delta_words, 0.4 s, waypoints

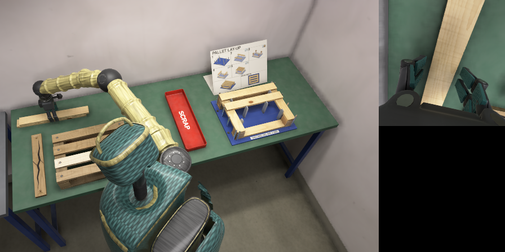R -712 1530 1151, 1 100 0, 29 0 -96, 78. Base. Camera 1568, 6 81 58, 100 -7 0

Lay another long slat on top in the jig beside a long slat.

R right 2 away 1 tipaway 0 close 36 B500500500
